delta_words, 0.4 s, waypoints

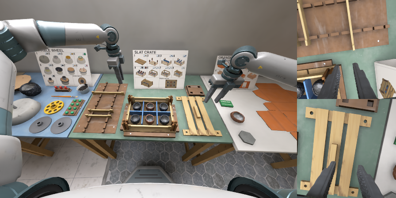R 370 444 377, 0 100 0, 100 0 -3, 50. L -178 405 517, 1 100 0, 3 0 100, 30. Base. Head 0 49. Camera 583, 0 75 66, 100 0 0

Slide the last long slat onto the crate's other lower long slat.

R right 0 L left 87 down 50 away 31 tipaway 0 B500500500
